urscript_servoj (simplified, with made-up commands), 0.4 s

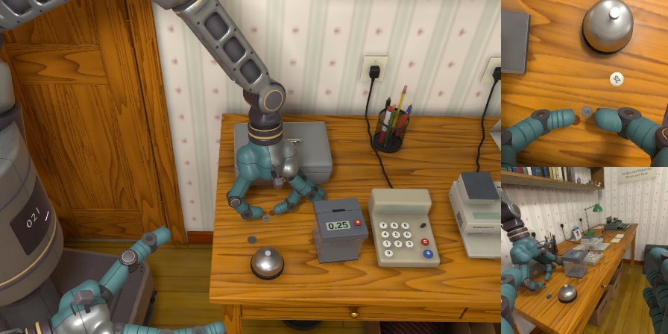R joints 59 42 16 135 98 63 -99, 611 -227 252, 79 61 -7, 60 -80 -9, 202, tips 0 -119 232, 37 116 235, 0 116 235, -37 116 235. L joints -18 58 -33 96 43 32 -17, 734 140 25, 9 -24 -97, -93 -36 0, 27, tips 0 29 208, 37 -158 213, 0 -26 211, -37 -158 212. Torso joints 91. Camera 805 -709 1134, -9 67 -74, 99 15 1
right: servoj([1.0263, 0.7280, 0.2831, 2.3613, 1.7020, 1.1019, -1.7192])
right: rq_move(0)
right: set_thumb([0.000, -0.119, 0.232])
right: set_index([0.037, 0.116, 0.235])
right: set_middle([0.000, 0.116, 0.235])
right: set_ring([-0.037, 0.116, 0.235])
left: servoj([-0.3111, 1.0080, -0.5750, 1.6798, 0.7455, 0.5640, -0.2891])
left: rq_move(221)
left: set_thumb([0.000, 0.029, 0.208])
left: set_index([0.037, -0.158, 0.213])
left: set_middle([0.000, -0.026, 0.211])
left: set_ring([-0.037, -0.158, 0.212])
set_torso([0.091])

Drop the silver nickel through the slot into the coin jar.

right: servoj([1.0259, 0.7272, 0.2829, 2.3619, 1.7014, 1.1013, -1.7189])
left: servoj([-0.3532, 1.0380, -0.6107, 1.6672, 0.7199, 0.5717, -0.2427])
left: set_thumb([0.000, 0.030, 0.208])
left: set_index([0.037, -0.164, 0.206])
left: set_ring([-0.037, -0.165, 0.206])
